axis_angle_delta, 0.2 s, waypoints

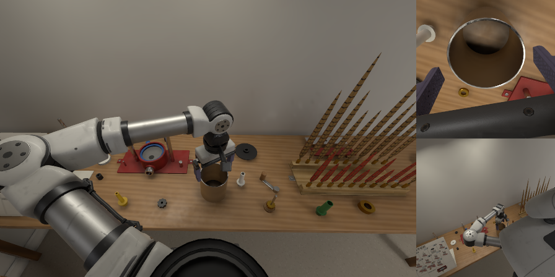R 582 -15 139, 1 0 -100, -50 87 0, 110. Base. Camera 251 1 618, 71 1 -70, 1 -100 0

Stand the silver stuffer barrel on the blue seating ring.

position: -0.1 0.1 -1.1
base: 0.0 0.0 0.0
